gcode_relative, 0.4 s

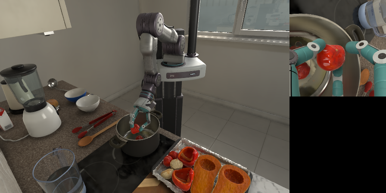R 428 -244 141, 64 -43 -64, -31 -91 29, 35, tips 0 -25 123, 17 10 121, -25 14 123. Camera 973 -212 591, -87 3 -49, 7 100 -7

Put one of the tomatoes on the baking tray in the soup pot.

G91 G1 X0.4 Y-2.8 Z-67.7 A1.3 B2.7 C-0.1 S20.2
M100 (middle) 1.4 -0.2 -0.7
